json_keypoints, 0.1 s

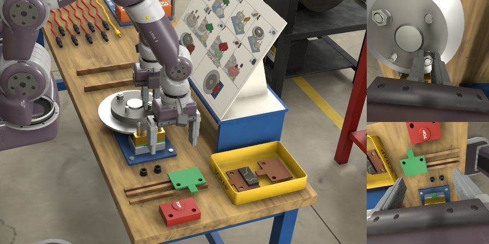R 374 -279 161, 0 0 -100, -100 4 0, 94. L 420 -21 98, 0 0 -100, 98 -21 0, 18. Base. Camera -112 -1325 1070, 35 72 -59, 91 -40 6
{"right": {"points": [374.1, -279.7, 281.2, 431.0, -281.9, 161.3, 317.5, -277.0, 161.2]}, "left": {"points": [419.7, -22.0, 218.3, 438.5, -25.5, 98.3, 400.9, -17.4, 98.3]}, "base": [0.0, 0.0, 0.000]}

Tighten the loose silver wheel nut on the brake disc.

{"right": {"points": [374.2, -279.9, 281.1, 431.1, -282.1, 161.2, 317.6, -277.3, 161.0]}, "left": {"points": [419.7, -22.5, 218.6, 429.2, -25.5, 98.5, 410.0, -18.2, 98.6]}, "base": [-0.1, 0.1, 0.000]}
